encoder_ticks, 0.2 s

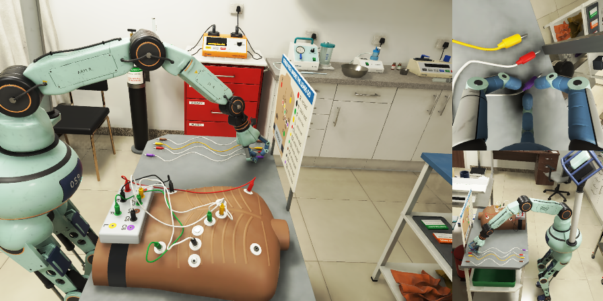R joints -17 61 64 -21 21 89, 723 203 6, 49 4 -87, 51 -82 25, 24, tips 0 -20 132, 18 10 133, -17 10 132. Torso joints 303. Base. Camera 538 -828 631, 5 86 -50, 100 -2 6
1852,2746,2776,1807,2292,3065,24,0,-20,132,18,10,133,-17,10,132,303,0,0,2048

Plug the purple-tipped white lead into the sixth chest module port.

1853,2750,2771,1806,2293,3065,15,0,-16,133,13,7,133,-13,8,133,303,0,0,2048
